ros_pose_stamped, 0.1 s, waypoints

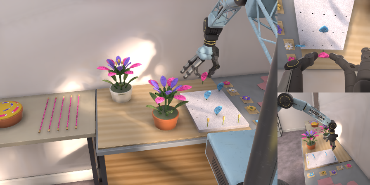R 907 7 154, 3 5 -100, -6 100 5, 35, tips 0 -30 176, 30 118 162, 0 28 178, -30 118 163. Camera -433 467 864, 86 -6 -51, -9 -100 -3
pose: {position: {x: 0.9070, y: 0.0066, z: 0.1537}, orientation: {x: -0.028, y: 0.999, z: 0.026, w: 0.017}}
gripper: {position: 0.0348}
thumb: {thumb_x: 0.0000, thumb_y: -0.0304, thumb_z: 0.1761}
index: {index_x: 0.0303, index_y: 0.1182, index_z: 0.1624}
middle: {middle_x: 0.0000, middle_y: 0.0277, middle_z: 0.1781}
ring: {ring_x: -0.0303, ring_y: 0.1176, ring_z: 0.1625}

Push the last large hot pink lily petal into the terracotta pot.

pose: {position: {x: 0.9055, y: 0.0102, z: 0.1744}, orientation: {x: -0.013, y: 0.998, z: 0.066, w: 0.003}}
gripper: {position: 0.0312}
thumb: {thumb_x: 0.0000, thumb_y: -0.0296, thumb_z: 0.1759}
index: {index_x: 0.0303, index_y: 0.1185, index_z: 0.1620}
middle: {middle_x: 0.0000, middle_y: 0.0259, middle_z: 0.1775}
ring: {ring_x: -0.0303, ring_y: 0.1179, ring_z: 0.1621}
